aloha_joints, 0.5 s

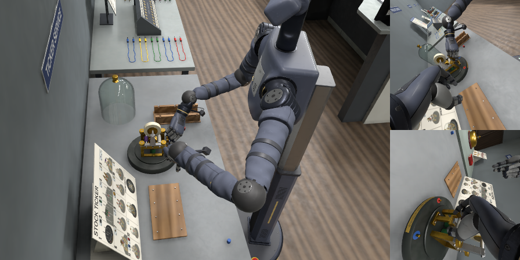R joints 7 24 -36 97 54 -45 -90, 457 -51 106, 57 12 -81, -19 98 2, 22, tips 15 21 124, 15 72 126, 7 44 66, -10 41 58, -22 41 53. L joints 52 71 -77 118 91 -44 -41, 394 214 242, 0 0 -100, -23 97 0, 15, tips 15 -25 124, 15 -68 126, 6 -43 74, -10 -40 66, -21 -39 60. Torso joints 920. Base. Camera 346 1100 1311, -1 -72 -70, -99 -7 8
[0.901, 1.234, -1.350, 2.055, 1.596, -0.765, -0.714, 0.16, 0.015, -0.025, 0.124, 0.015, -0.068, 0.126, 0.006, -0.043, 0.074, -0.010, -0.040, 0.066, -0.021, -0.039, 0.060, 0.118, 0.427, -0.635, 1.700, 0.936, -0.790, -1.565, 0.23, 0.015, 0.021, 0.124, 0.015, 0.072, 0.126, 0.007, 0.044, 0.066, -0.010, 0.041, 0.058, -0.022, 0.041, 0.053, 0.920, 0.000, 0.000, 0.000]

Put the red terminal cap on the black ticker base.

[0.900, 1.235, -1.350, 2.055, 1.595, -0.764, -0.714, 0.16, 0.015, -0.026, 0.124, 0.015, -0.068, 0.126, 0.006, -0.044, 0.074, -0.010, -0.040, 0.066, -0.022, -0.039, 0.059, 0.110, 0.423, -0.610, 1.734, 0.919, -0.826, -1.548, 0.24, 0.015, 0.022, 0.124, 0.015, 0.072, 0.126, 0.006, 0.044, 0.073, -0.010, 0.040, 0.065, -0.021, 0.039, 0.059, 0.921, 0.000, 0.000, 0.000]
